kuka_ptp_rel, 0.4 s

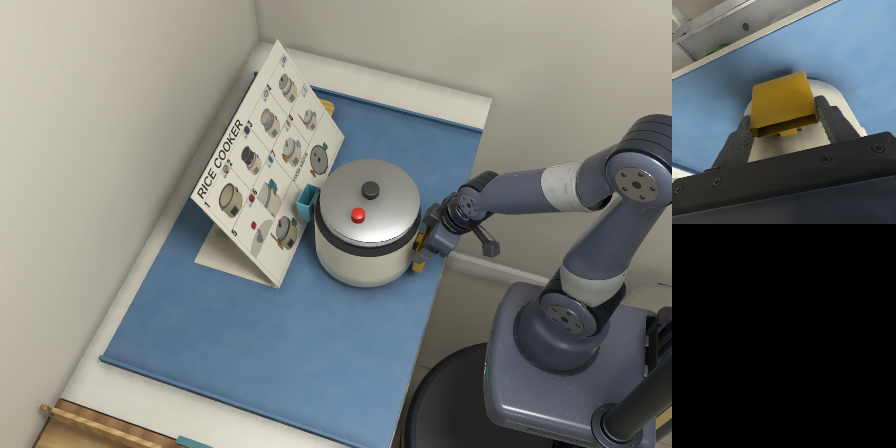R joints 25 7 130 14 23 -27, 339 -103 978, 35 -6 -93, 17 99 1, 69. Torso joints 535. Base. Camera 330 644 2199, 13 -52 -85, -97 -25 0

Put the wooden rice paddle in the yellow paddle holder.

PTP_REL {A1 -0.04, A2 -0.02, A3 0.03, A4 -0.09, A5 -0.01, A6 0.12}
GRIP(86.1)
